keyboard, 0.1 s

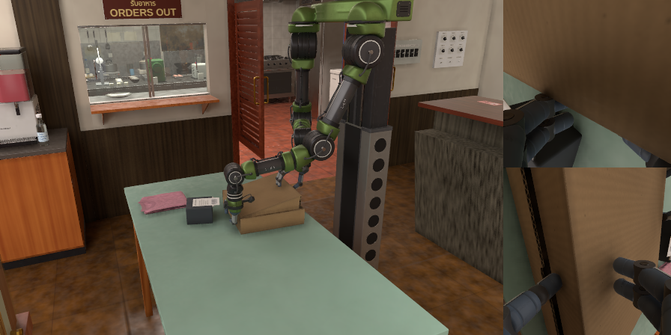R 134 690 1645, -58 80 -18, -76 -60 -24, 49, tips 0 -33 145, 12 34 147, -12 33 146. L -104 761 1511, -19 76 62, 22 64 -73, 24, tips 0 21 145, 12 -20 147, -12 -20 147. Base. Camera 805, -1 34 94, 100 2 0

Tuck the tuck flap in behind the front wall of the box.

R> f1 x1
